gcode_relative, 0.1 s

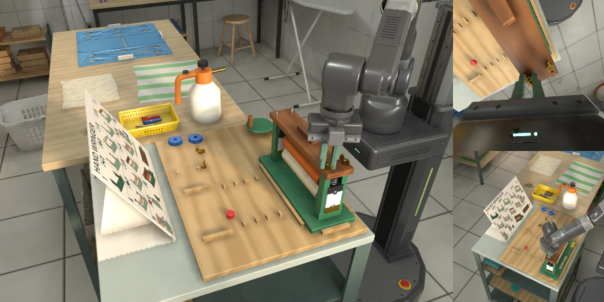R 443 297 206, 0 0 -100, -92 40 0, 13. Base. Camera 873 911 741, -24 -79 -57, -95 30 -2

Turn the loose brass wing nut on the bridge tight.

G91 G1 X0.0 Y0.0 Z0.0 A0.0 B0.0 C-0.4 S0.0
